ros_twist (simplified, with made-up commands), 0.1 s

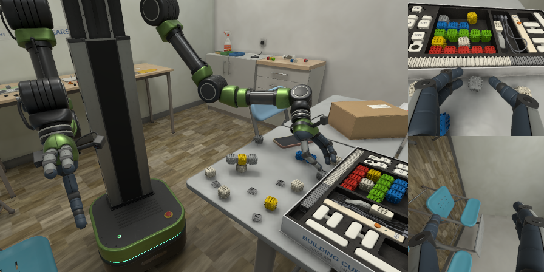R 695 -222 960, 97 0 -26, 26 0 97, 126, tips 0 -75 146, 12 74 147, -12 74 147. L 746 455 814, 73 3 -69, 5 -100 0, 46, tips 0 32 145, 12 -31 147, -12 -31 147. Base. Camera 1074 -188 1226, -76 46 -45, 53 85 -2

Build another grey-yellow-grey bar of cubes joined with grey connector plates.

right_twist: {linear: {x: 0.000, y: 0.000, z: 0.000}, angular: {x: 0.00, y: 0.00, z: 0.00}}
right_gripper: {position: 0.126}
right_thumb: {thumb_x: 0.000, thumb_y: 0.000, thumb_z: 0.000}
right_index: {index_x: 0.000, index_y: 0.000, index_z: 0.000}
right_middle: {middle_x: 0.000, middle_y: 0.000, middle_z: 0.000}
left_twist: {linear: {x: 0.002, y: -0.005, z: -0.095}, angular: {x: 0.00, y: 0.00, z: 0.00}}
left_gripper: {position: 0.045}
left_thumb: {thumb_x: 0.000, thumb_y: 0.000, thumb_z: 0.000}
left_index: {index_x: 0.000, index_y: 0.000, index_z: 0.000}
left_middle: {middle_x: 0.000, middle_y: 0.000, middle_z: 0.000}
cmd_vel: {linear: {x: 0.000, y: 0.000}, angular: {z: 0.00}}
